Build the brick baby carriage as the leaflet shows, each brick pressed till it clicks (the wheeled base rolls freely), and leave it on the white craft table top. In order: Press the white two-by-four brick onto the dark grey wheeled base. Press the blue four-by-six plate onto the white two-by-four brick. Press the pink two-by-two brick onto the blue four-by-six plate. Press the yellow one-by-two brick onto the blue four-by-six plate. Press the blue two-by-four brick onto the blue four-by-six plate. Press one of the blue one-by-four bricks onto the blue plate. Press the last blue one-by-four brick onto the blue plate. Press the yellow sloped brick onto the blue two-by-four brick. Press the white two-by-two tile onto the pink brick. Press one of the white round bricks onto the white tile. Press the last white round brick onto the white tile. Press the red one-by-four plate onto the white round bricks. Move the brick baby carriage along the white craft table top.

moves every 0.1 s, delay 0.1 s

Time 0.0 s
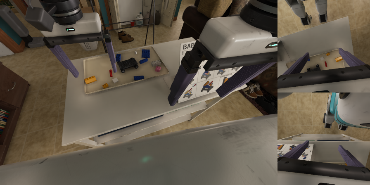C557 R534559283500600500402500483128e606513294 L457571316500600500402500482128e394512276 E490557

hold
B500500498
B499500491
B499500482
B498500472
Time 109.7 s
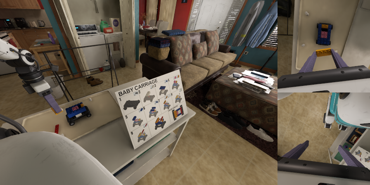C538 R559566237500600501418500558128e617519194 L389601345499600500574501433062e401484290 E535538

L513507513500514499500
L508509508501508500500
hold
L501501501
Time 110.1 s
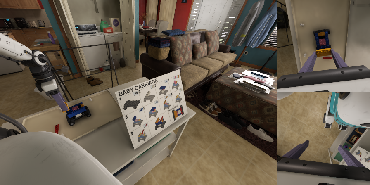C538 R559566237500600501418500558128e617519194 L393604349500600500564500423062e400487292 E535538

hold
hold
L503507503499500499500
L506513505499501499500
L504514504
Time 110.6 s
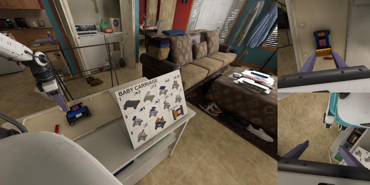C538 R559566237500600501418500558128e617519194 L394605350500600500564500423062e400488294 E535538

L501511502
L500508500
L500505500
L500504500
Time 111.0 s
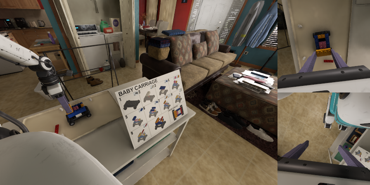C538 R559566237500600501418500558128e617519194 L395610351501600500563499422062e399490297 E535538

L500505500499500501500
L500506500495500505500
L500507500492500509500
L501507501494500508500
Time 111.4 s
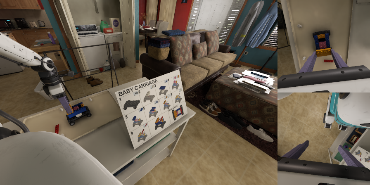C538 R559566237500600501418499558128e617519194 L395610351498600497563499422062e401491300 E535538

L500507500
hold
hold
L498507499506500492500
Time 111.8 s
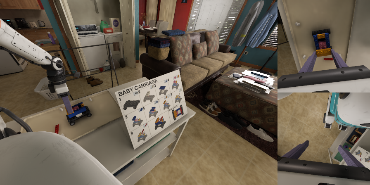C538 R559566237500600501418499558128e617519194 L395611351490599492563500422062e406491304 E535538

L498507498511500486500
L498507498509500489500
L499507499
L501510501498500501500
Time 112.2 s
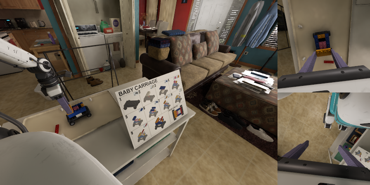C538 R559566237500600501418499558128e617519195 L395611351504600503563500422062e397492296 E535538

L500514500496500503500
L499514499497500503500
L498512498
L498507498e506499506
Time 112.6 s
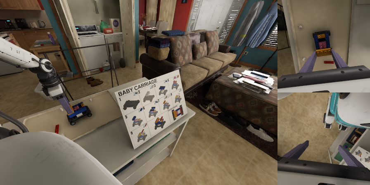C538 R559566237500600501418499558128e617519195 L395611352502600501563500422062e397492298 E535538

L498502498
L499501499
hold
hold
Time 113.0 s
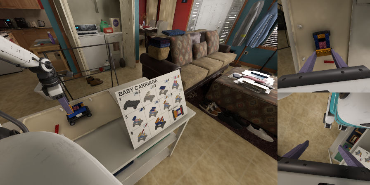C538 R559566237500600500418500558128e617519194 L395611351501600501563500422062e399491297 E535538

hold
L499501499499500500515
hold
hold
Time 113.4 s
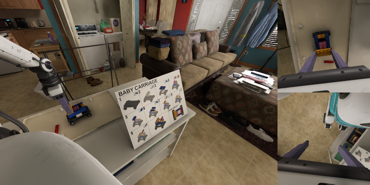C538 R559566237500600501418500558128e617519194 L395611351501600500563500422062e399491297 E535538

hold
hold
hold
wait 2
L500491499
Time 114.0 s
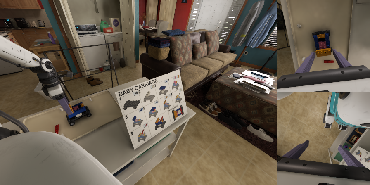C538 R559566237500600501418500558128e617519194 L395612350501600500563499422077e399491298 E535538

L500483496500499500500
L498482485500497501500
L496489473500496501500
L495504462500496500500
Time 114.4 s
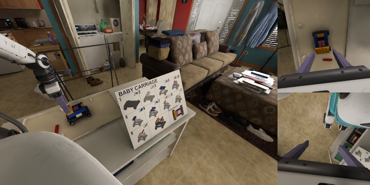C538 R559566237500600500418500558128e617519194 L394606346500600500565500424077e401485291 E535538

L494519456500495500500
L494528456500494500500
L494531460500495500500
L495528467500496500500
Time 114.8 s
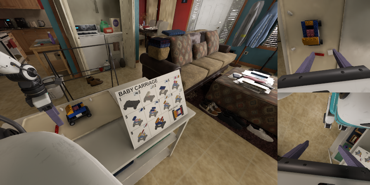C538 R559566237500600500418500558128e617519194 L392612330500600500570500429077e400484287 E535538

L497523474500496500500
L498516482
L498511489
L499506495
